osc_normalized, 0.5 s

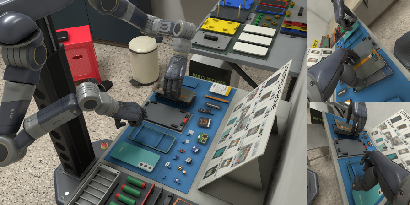R 356 -98 55, -2 10 -99, 69 72 5, 23, tips 16 20 106, 17 73 107, 6 44 74, -10 40 66, -21 39 60. L 414 138 54, 9 0 -100, 0 100 0, 69, tips 16 -6 124, 21 -90 125, 4 -91 125, -12 -85 121, -27 -87 109. Base. Camera 798 -706 834, -36 64 -67, 89 46 -5

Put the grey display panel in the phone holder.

[-0.033, -0.002, -0.001, 0.003, -0.004, -0.042, 0.53, 0.000, 0.000, 0.000, 0.000, 0.000, 0.000, 0.000, 0.000, 0.000, 0.000, 0.000, 0.000, 0.000, 0.000, 0.000, 0.009, -0.573, -0.068, 0.000, 0.000, 0.000, -0.14, 0.000, 0.000, 0.000, 0.000, 0.000, 0.000, 0.000, 0.000, 0.000, 0.000, 0.000, 0.000, 0.000, 0.000, 0.000, 0.000, 0.000, 0.000]
